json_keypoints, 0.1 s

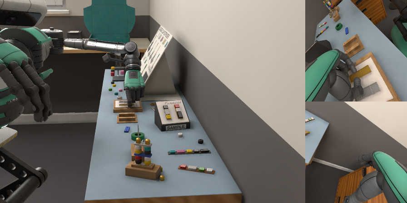R 373 -358 1055, 0 0 -100, 100 0 0, 96, tips 15 -12 123, 21 106 124, 4 106 125, -13 107 122, -28 104 102. L 379 423 812, -2 0 -100, -29 96 1, 5, tips 18 -32 106, 18 -59 107, 7 -45 63, -10 -43 56, -22 -41 51. Base. Camera 706 -894 1249, -17 94 -30, 98 18 0
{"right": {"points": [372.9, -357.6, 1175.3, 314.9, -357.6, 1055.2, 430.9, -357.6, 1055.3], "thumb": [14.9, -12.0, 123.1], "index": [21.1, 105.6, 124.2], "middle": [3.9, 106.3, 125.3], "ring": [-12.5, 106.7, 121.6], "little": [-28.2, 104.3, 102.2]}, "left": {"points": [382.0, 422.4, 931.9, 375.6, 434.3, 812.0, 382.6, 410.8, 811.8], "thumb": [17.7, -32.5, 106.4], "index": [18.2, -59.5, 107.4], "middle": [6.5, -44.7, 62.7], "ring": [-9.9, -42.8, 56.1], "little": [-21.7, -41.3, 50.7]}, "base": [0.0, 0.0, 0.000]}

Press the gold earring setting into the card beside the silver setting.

{"right": {"points": [373.5, -357.2, 1174.8, 315.5, -357.3, 1054.8, 431.5, -357.3, 1054.8]}, "left": {"points": [382.3, 422.4, 930.5, 375.7, 435.2, 810.7, 383.2, 410.0, 810.5], "thumb": [17.7, -30.5, 106.4], "index": [18.2, -61.5, 106.4], "middle": [6.6, -44.8, 62.6], "ring": [-10.0, -41.4, 56.0], "little": [-21.4, -41.3, 50.6]}, "base": [-0.1, 0.0, 0.000]}
